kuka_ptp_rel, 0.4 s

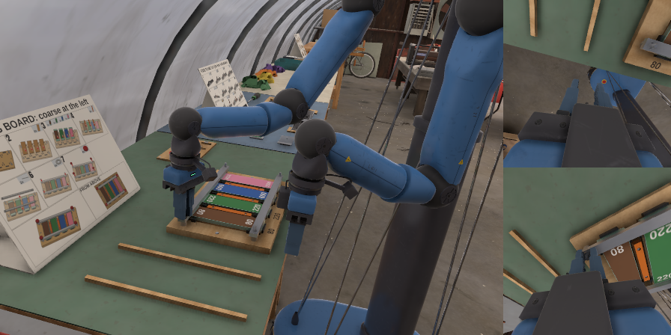R joints -22 33 61 0 -94 71, 591 -12 54, 0 0 -100, -75 -66 0, 14. L joints 0 -4 121 0 -113 -26, 402 215 95, 6 0 -100, -45 -89 -2, 32. Torso joints 709. Base. Camera 713 822 530, -30 -87 -38, -95 29 9

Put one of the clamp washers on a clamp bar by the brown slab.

R: PTP_REL {A1 0.02, A2 0.09, A3 -0.25, A4 0.01, A5 0.18, A6 -0.02}
R: GRIP(25.8)
L: PTP_REL {A1 -0.01, A2 0.04, A3 -0.05, A4 0.00, A5 -0.01, A6 0.01}
